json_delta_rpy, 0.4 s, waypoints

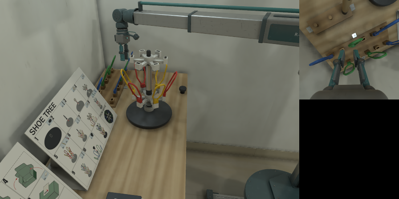R 969 -358 162, -6 21 -98, 39 91 17, 24. Base. Camera 652 834 749, 12 -80 -59, -99 -14 -1

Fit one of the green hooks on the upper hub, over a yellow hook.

{"arm": {"position": {"x": -2.7, "y": 13.0, "z": -58.7}, "rotation": {"roll": -0.1, "pitch": 0.0, "yaw": 0.0}}}
